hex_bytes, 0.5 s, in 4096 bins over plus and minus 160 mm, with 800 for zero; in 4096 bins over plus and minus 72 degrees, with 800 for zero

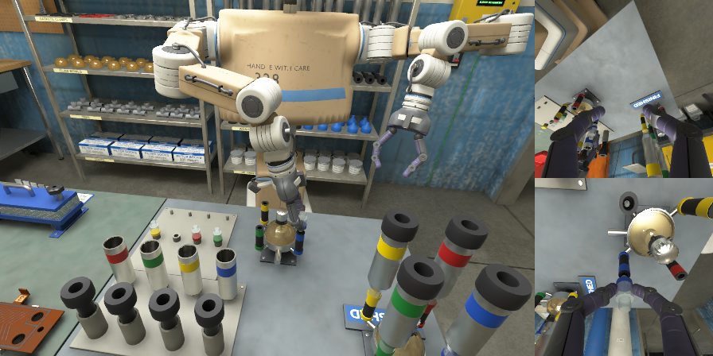R 92 453 523, 34 94 -1, 12 -3 99, 16, tips 0 -16 145, 0 17 146. L 327 357 622, -21 94 -28, 79 0 -61, 54, tips 0 36 146, 0 -35 147. Base. Camera 1357, 1 54 84, 100 -3 0

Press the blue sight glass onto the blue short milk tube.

85B8038F8800800800FD78008008008007F67F28027FC7FD80080080091B800800800800800800800800800
